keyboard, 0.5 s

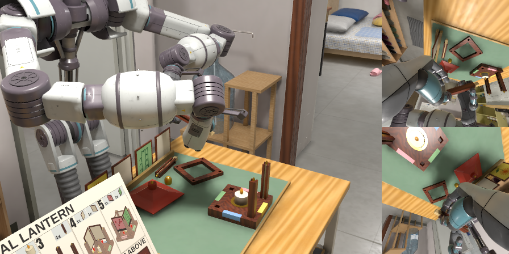R 32 551 1192, 14 30 94, -48 85 -20, 11, tips 21 40 153, 32 72 154, 7 72 155. L -44 521 1277, 24 -3 -97, 47 -87 14, 29, tips 21 -33 153, 34 -83 155, 9 -83 155. Base. Camera 734, 0 41 91, 100 1 0

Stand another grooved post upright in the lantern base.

R> x11 L> d8 s31 k1 e1 j1 x1
